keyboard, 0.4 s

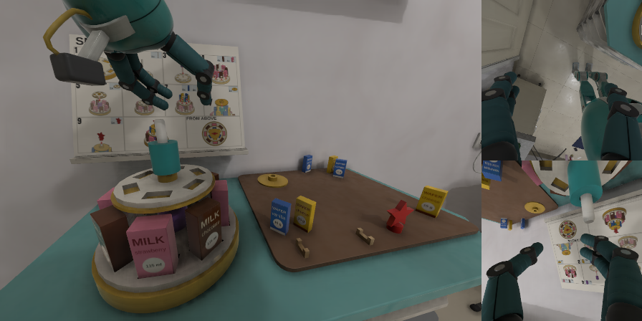R -92 -18 271, 17 58 80, -97 -3 22, 56, tips 0 -37 146, 12 36 147, -12 36 147. L -384 -58 -111, 0 100 0, 82 0 57, 126, tips 0 75 145, 12 -74 147, -12 -74 147. Base. Head -35 18. Camera 264, 0 31 95, 100 0 0

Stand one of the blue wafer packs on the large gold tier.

R> d78 f40 w8 k20 e11 j10 x8 thumb 0 1 0 index 0 -2 0 middle 0 -1 0
